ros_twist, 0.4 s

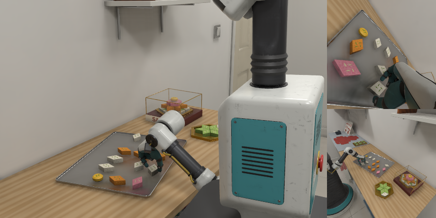R 445 -303 29, -4 -25 -97, 99 -15 0, 26, tips 15 19 125, 15 76 125, 6 43 74, -10 40 66, -21 39 59. Base. Camera -116 653 610, 45 -84 -32, -88 -47 -2

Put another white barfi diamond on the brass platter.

twist: {linear: {x: 0.000, y: 0.001, z: -0.006}, angular: {x: 0.00, y: 0.00, z: 0.00}}
gripper: {position: 0.013}
thumb: {thumb_x: 0.000, thumb_y: 0.011, thumb_z: 0.000}
index: {index_x: 0.000, index_y: -0.011, index_z: 0.000}
middle: {middle_x: 0.000, middle_y: 0.000, middle_z: 0.000}
ring: {ring_x: 0.000, ring_y: 0.000, ring_z: 0.000}
little: {little_x: 0.000, little_y: 0.000, little_z: 0.000}
cmd_vel: {linear: {x: 0.000, y: 0.000}, angular: {z: 0.000}}
